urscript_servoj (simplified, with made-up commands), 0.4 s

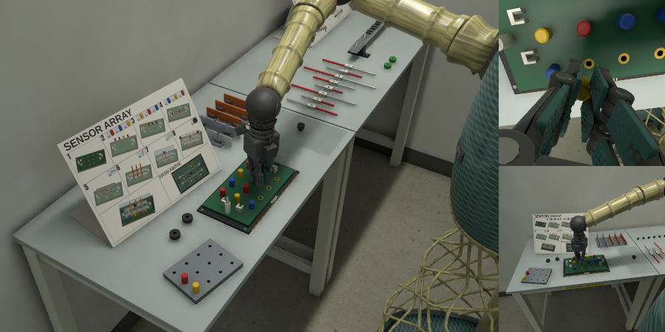R joints 101 34 68 111 93 71 -57, 673 -50 103, 1 1 -100, -74 -67 -1, 11. Torso joints 710. Camera 549 1049 1058, 11 -76 -64, -99 -15 1
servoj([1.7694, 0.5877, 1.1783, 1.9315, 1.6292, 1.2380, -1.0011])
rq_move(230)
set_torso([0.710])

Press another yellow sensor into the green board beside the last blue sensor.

servoj([1.7540, 0.5986, 1.1547, 1.9381, 1.6017, 1.2201, -0.9857])
rq_move(255)
